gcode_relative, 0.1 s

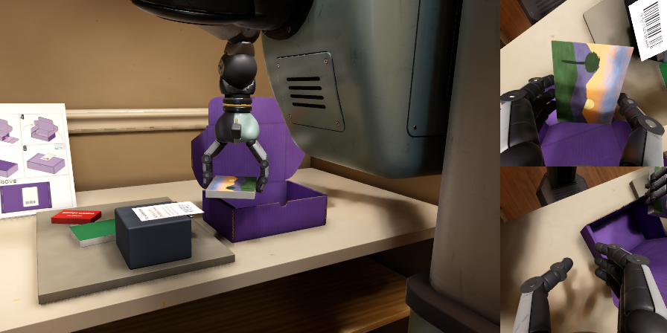R 524 -260 161, -31 39 -87, 34 90 28, 33, tips 0 -26 145, 23 25 146, 0 25 147, -23 25 147. L 471 29 123, -1 0 -100, 47 88 0, 93, tips 0 61 145, 23 -49 146, 0 -49 146, -23 -49 146. Base. Camera -266 336 321, 89 -41 -20, -41 -91 2

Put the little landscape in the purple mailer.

T1 G91 G1 X0.0 Y0.0 Z0.0 A0.0 B0.0 C0.0 S33.9
T2 G91 G1 X11.5 Y-21.7 Z-3.2 A0.1 B-0.1 C6.8 S77.5
